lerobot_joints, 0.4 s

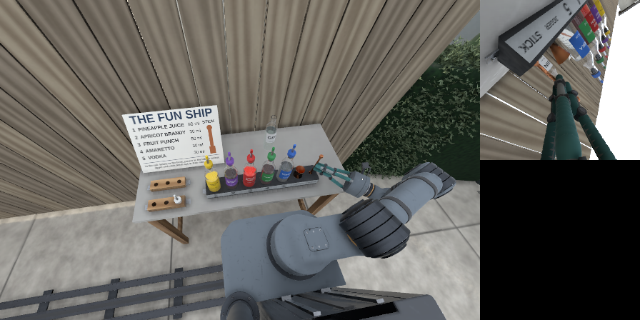R joints 89 -20 93 81 24 114 -32, 379 -254 122, 64 76 0, -76 64 0, 14. Torso joints 820. Camera 8 158 840, 54 -8 -84, -15 -99 0
{"j1.pos": 88.9, "j2.pos": -20.0, "j3.pos": 92.6, "j4.pos": 80.8, "j5.pos": 23.9, "j6.pos": 114.0, "j7.pos": -31.8, "grip.pos": 11, "t1.pos": 819.9}

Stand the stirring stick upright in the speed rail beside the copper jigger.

{"j1.pos": 88.9, "j2.pos": -20.1, "j3.pos": 92.6, "j4.pos": 80.8, "j5.pos": 23.8, "j6.pos": 114.0, "j7.pos": -31.9, "grip.pos": 36, "t1.pos": 819.7}
